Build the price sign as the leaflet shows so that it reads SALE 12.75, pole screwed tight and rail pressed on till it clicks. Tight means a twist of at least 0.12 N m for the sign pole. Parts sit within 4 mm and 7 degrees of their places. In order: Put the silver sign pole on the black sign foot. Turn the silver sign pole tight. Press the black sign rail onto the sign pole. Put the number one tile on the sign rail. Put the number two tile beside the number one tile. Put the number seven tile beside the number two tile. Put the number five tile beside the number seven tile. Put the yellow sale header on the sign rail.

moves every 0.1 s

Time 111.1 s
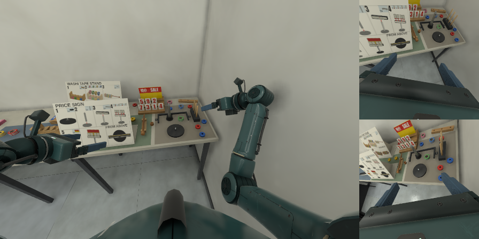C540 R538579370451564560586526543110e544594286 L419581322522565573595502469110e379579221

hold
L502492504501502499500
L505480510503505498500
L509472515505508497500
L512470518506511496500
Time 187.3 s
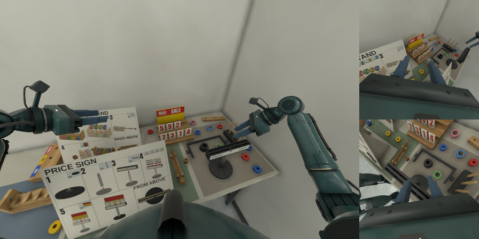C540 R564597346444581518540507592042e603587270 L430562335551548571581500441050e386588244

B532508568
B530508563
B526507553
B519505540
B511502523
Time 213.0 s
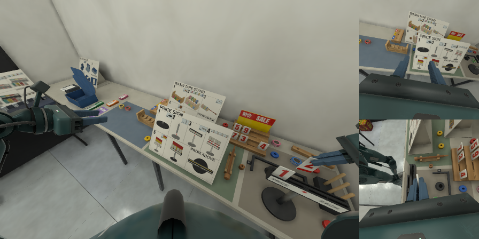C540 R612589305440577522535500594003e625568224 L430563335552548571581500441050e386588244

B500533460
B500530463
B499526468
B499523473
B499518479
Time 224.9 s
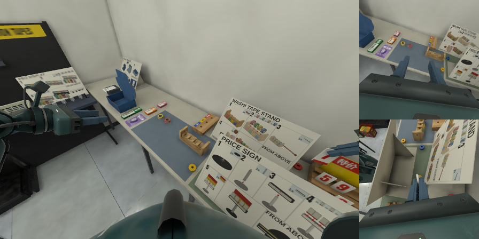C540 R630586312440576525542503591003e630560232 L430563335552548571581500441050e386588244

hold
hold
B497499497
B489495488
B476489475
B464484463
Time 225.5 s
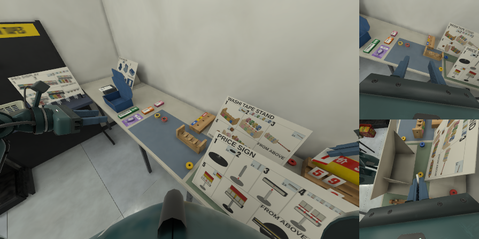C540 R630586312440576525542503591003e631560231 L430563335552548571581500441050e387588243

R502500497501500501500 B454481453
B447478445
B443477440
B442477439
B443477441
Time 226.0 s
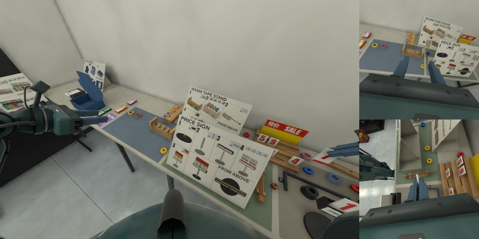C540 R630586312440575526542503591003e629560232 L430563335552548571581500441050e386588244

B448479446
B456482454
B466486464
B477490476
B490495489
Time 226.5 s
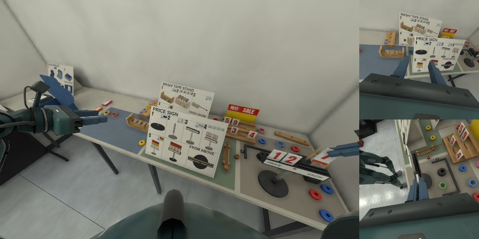C540 R630586312440575526542503591003e630560231 L430562335551548571581501441050e386588244

hold
hold
hold
R501500499
hold
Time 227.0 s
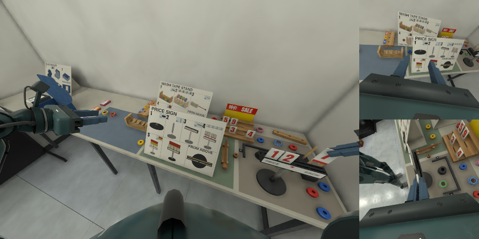C540 R630586312440576526542503591003e630560232 L430563335552548571581500441050e386588244

hold
hold
hold
R493501488501497499500
R486503477501494498500
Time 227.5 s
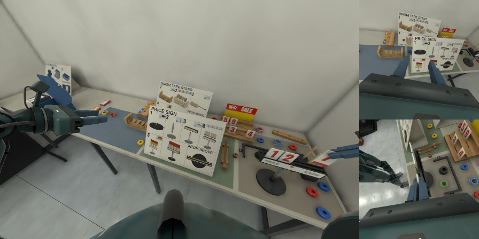C540 R628586309440576525540502592003e629561231 L430563335552548571581500441050e386588243

R488506473501494498500e493512478
R493508476501496498500e495504479
R498506486500498499500e497501487
Re500498496
R500500500
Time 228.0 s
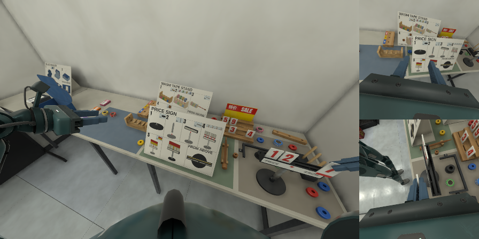C540 R625589301441577522535500594003e627565223 L430563335552548571581500441050e386588243

hold
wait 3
R499500501
hold
hold
hold
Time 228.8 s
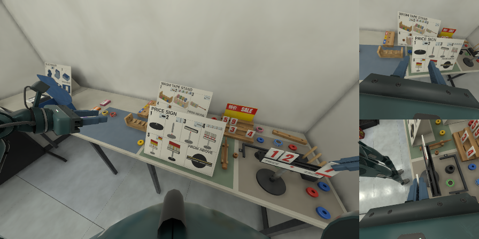C540 R625589301441577522535500594003e627564223 L430563335552548571581500441050e386588244

R495501511
R490503523
R489504526500499500500
R491505523
R494506515
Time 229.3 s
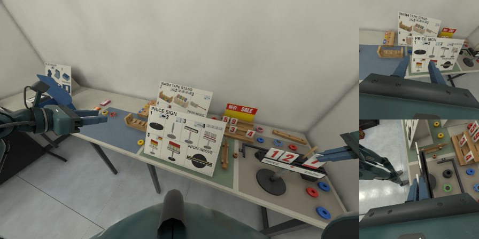C540 R621590311440577521534501594003e629561229 L430563335552548571581500441050e386588243

R497507507
R499508502
R500509500
R500510500
R500511500
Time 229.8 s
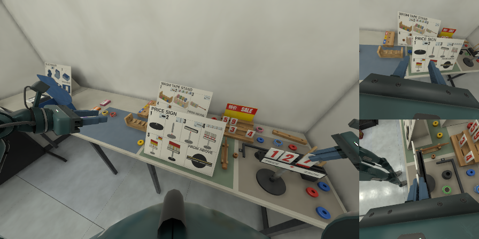C540 R620594313440577522534500594003e629561230 L430563335552548571581500441050e386588244

R500511500
R500511500
R500507500
hold
hold
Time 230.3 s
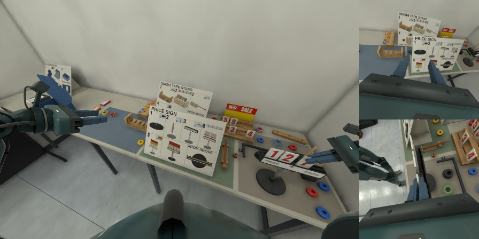C540 R620599313440577522534500594003e629562230 L430563335552548571581500441050e386588244

hold
R500500500500500500519
hold
hold
hold
hold
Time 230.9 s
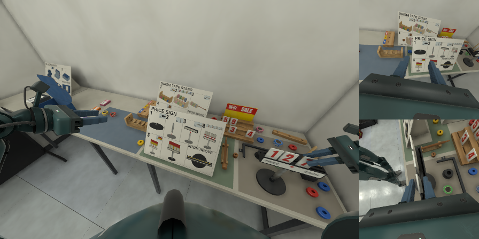C540 R620599313440577522534500594022e629562230 L430563335552548571581500441050e386588244

hold
R502493499
R506480498
R508471497
R507472497
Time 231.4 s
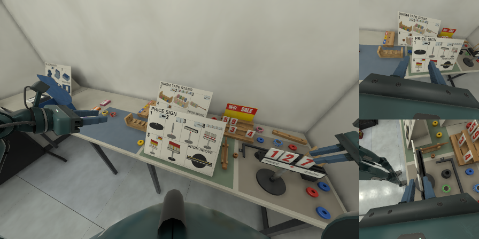C540 R622592312440577522534500594022e629560230 L430563335552548571581500441050e386588244

R505480498
hold
R501498500
hold
hold
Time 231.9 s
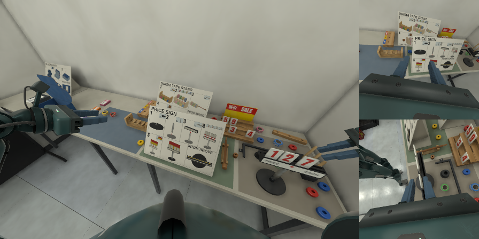C540 R623587311440577522534500594022e630559231 L430563335552548571581500441050e386588244

B501499503
B504497512
B507495526
B511492540
B514490552
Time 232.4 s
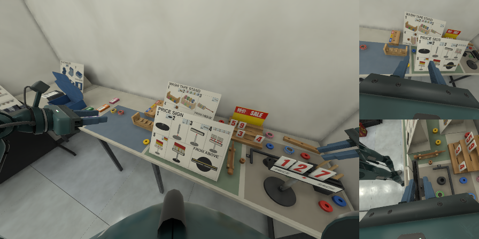C540 R623587311440577522534500594022e629559227 L430563335552548571581500441050e386588245

B517488561
B519486568
B521485573
B521485575
B521485575
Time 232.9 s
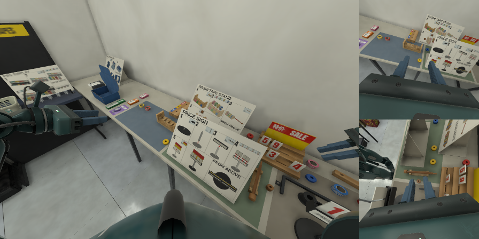C540 R623587311440577521534500594022e629559226 L430563335552548571581500441050e386588246

B520486572
B519487566
B516489558
B513490548
B510493536
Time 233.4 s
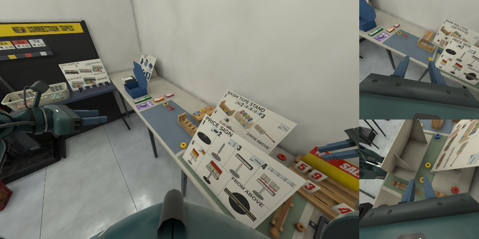C540 R623587311440577521534500594022e630559228 L430563335552548571581500441050e386588244

B506495523
B502498510
hold
hold
hold
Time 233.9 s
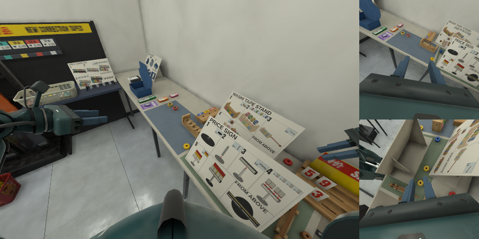C540 R623587311440577522534500594022e630559231 L430563335552548571581500441050e386588244

hold
hold
hold
R508510501501505499500
R517521503502510499500
R524530505501514498500
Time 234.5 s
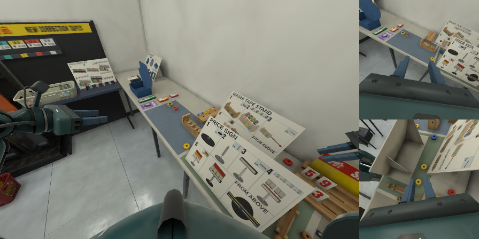C540 R627591312443577527541499591022e629561229 L430563335552548571581500441050e386588244

R527533507500516497500
R529534508499517497500
R529534508498517497500
R530532509497516497500
R530530510496516497500
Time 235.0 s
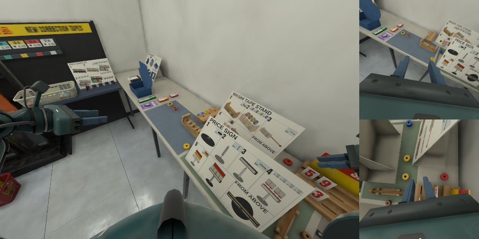C540 R640607315455580539564498577022e628565230 L430563335552548571581500441050e386588244

R530525510495516496500e504493512
R529520509494514495500
R524512506494511496500
R518506505496509497500
R511502502498505498500
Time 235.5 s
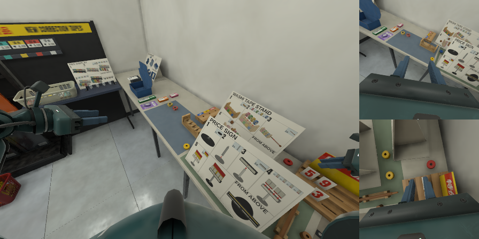C540 R656618320471587540582500558022e629562236 L430563335552548571581500441050e386588243

R504501500
hold
hold
R499510501
R499520501
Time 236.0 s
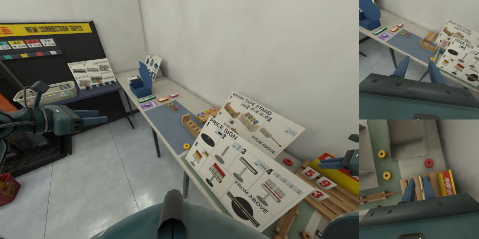C540 R657621320472587540582500557022e629562237 L430563335552548571581500441050e386588244

R499525500
R500524500
R500522500
R500520499
R500518499
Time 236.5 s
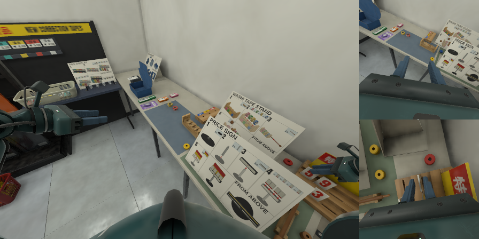C540 R656633320472587540582500557022e627568240 L430563335552548571581500441050e386588243

R500516500
R500510500
R500504500
hold
R500500500500500500478
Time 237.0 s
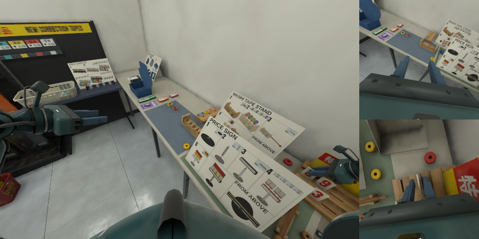C540 R656637320472587540582500557022e625570242 L430563335552548571581500441050e386588244

hold
hold
hold
hold
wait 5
R500499499
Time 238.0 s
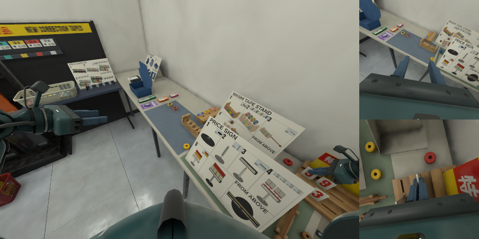C540 R656637320472587540582500557003e625570242 L430563335552548571581500441050e386588243

hold
hold
hold
R500489500
R500476500
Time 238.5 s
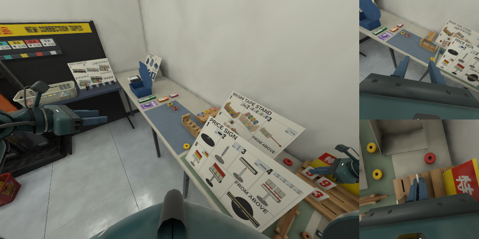C540 R656633320472587540582500557003e626569241 L430563335552548571581500441050e386588243

R500465500
R499459500
R495453500501497500500
R489449500501493501500
R482449500502488501500
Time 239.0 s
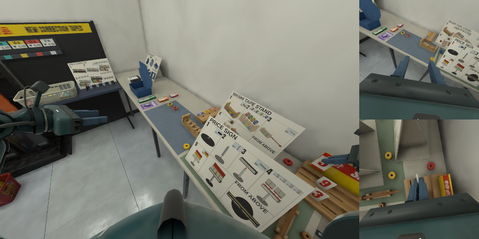C540 R654612320471587540580499560003e630560235 L430563335552548571581500441050e386588244

R478451500502484501500
R478454496502482501500
R480458491501482501500e504488501
R485468486500484500500
R489480484499488499500
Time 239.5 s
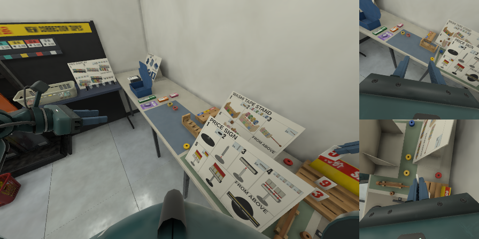C540 R644589316460586531558498581003e631555234 L430563335552548571581500441050e386588244

R494492490500493500500
R498498497
R500500500
hold
B500500499
B498502493
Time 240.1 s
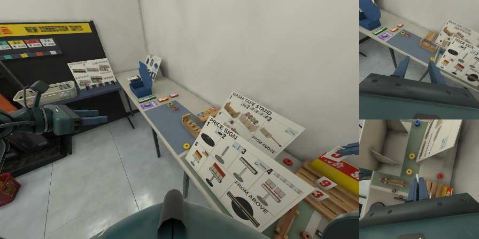C540 R642587314458586529553498585003e631555233 L430563335552548571581500441050e386588244

B495504481
B492508467
B489511454
B486513444
B484515436
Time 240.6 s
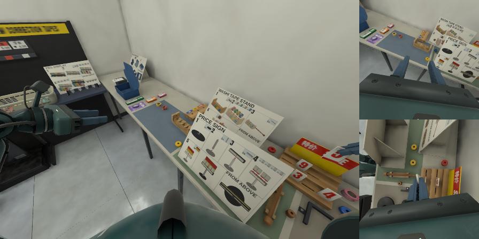C540 R642587314458586529553498585003e631555233 L430563335552548571581500441050e386588243

B482517429
B482518425
B482517424
B482517427
B483516431
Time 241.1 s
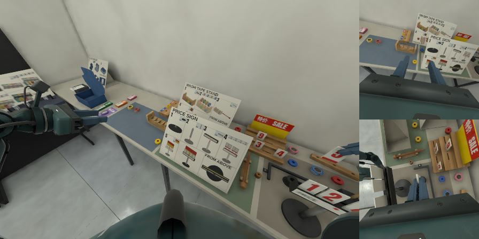C540 R642587314458586529553497585003e631556228 L430563335552548571581500441050e386588246

B485515438
B487512447
B490510458
B493507470
B496503484
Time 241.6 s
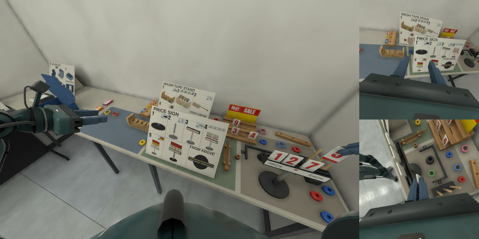C540 R642587314458586529553497585003e631556232 L430562335552548571581500441050e386588245

hold
R501500500499500500500
hold
hold
hold
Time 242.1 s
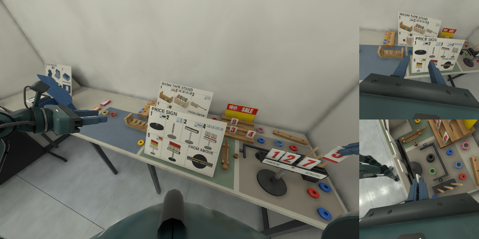C540 R643586314458586528553498585003e631555233 L430563335552548571581500441050e386588244

hold
hold
R496499490500496500500
R492499478499491499500
R490502469498489499500e495511483
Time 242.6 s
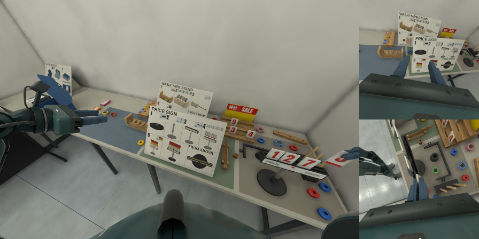C540 R640586308457587524546498589003e630558231 L430563335552548571581500441050e386588244

R492505465498489499500e495507478
R494507469498491500500e496501478
R496506476498493500500e498497483
R498504487e499498490
Re500498496
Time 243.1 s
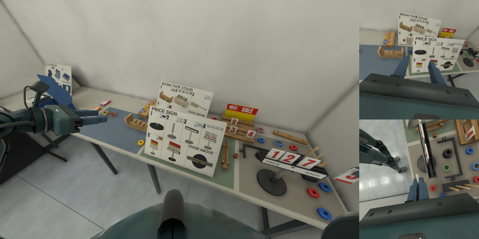C540 R638589295455588517535500594003e629559222 L430563335552548571581500441050e386588244

hold
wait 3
R500500501
hold
hold
hold
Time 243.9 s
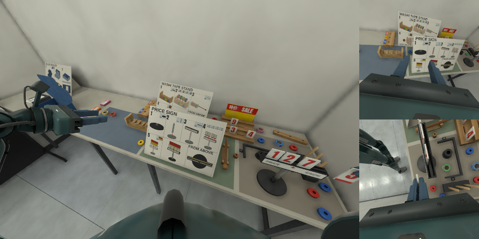C540 R638589296455588517535500594003e629558222 L430563335552548571581500441050e386588244

R495501512
R490502523
R488503526501500500500
R490505522
R494506514
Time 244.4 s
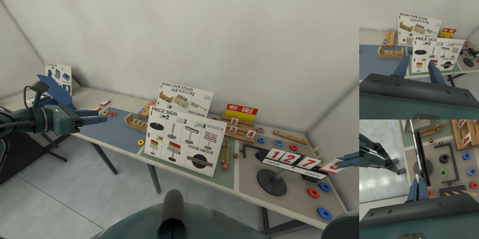C540 R634590304455587517535500594003e631555227 L430563335552548571581500441050e386588243

R497507507
R499508503
R500509501
R500510500
R500511499
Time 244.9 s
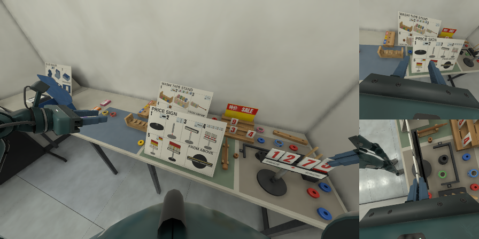C540 R633595307454587517535500594003e631555228 L430563335552548571581500441050e386588244

R500511500
R500511501
R500506500
R500502500
hold
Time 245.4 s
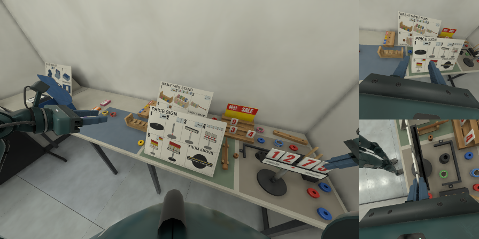C540 R633599307455587518535499594003e631556228 L430563335552548571581500441050e386588244

hold
R500500500500500500519
hold
hold
hold
hold
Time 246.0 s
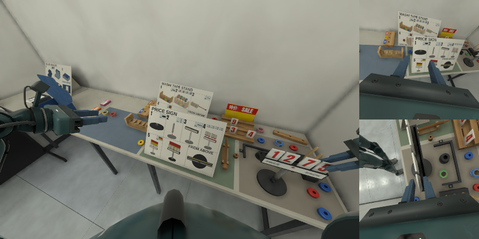C540 R633599307455587518535499594022e631556228 L430563335552548571581500441050e386588244

hold
R502493499
R506479498
R508471498
R508472497
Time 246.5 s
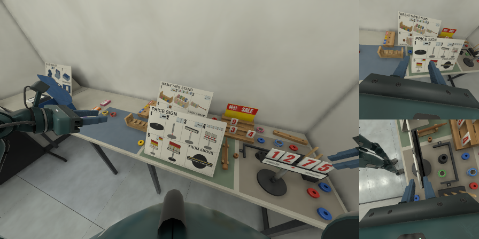C540 R635592306455587518535499594022e631555228 L430563335552548571581500441050e386588244

R506481498
R503491499
hold
hold
hold
B500499502
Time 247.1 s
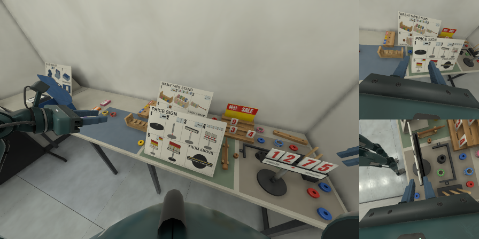C540 R637587306455587518535499594022e631554229 L430563335552548571581500441050e386588244

B499496509
B498492519
B496488529
B495484538
R500500500 B494481547
